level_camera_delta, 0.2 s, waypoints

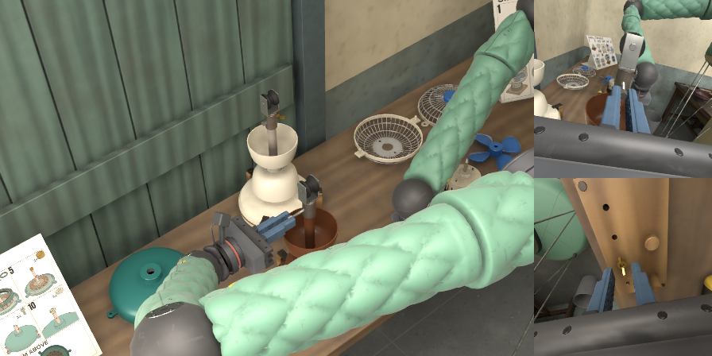R 265 1385 1134, 16 98 13, -61 0 79, 24. L -29 1140 1026, 80 1 60, 60 0 -80, 9. Camera 1440, -4 70 71, 100 6 0

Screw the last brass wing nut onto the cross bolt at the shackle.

R502506501 L504500503500500500491
